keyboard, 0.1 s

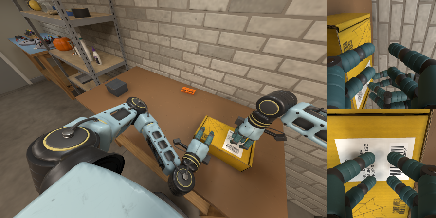R 321 437 227, 0 100 0, -59 0 -81, 14, tips 18 -15 132, 19 15 131, -19 15 131, -19 -15 131. L 179 411 243, 59 16 79, 10 -99 13, 16, tips 18 16 131, 19 -16 131, -19 -16 131, -19 16 131. Base. Head 37 46. Camera 1416, 0 72 69, 100 0 0

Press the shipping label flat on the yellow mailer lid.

R> a3 f4 s5 x1
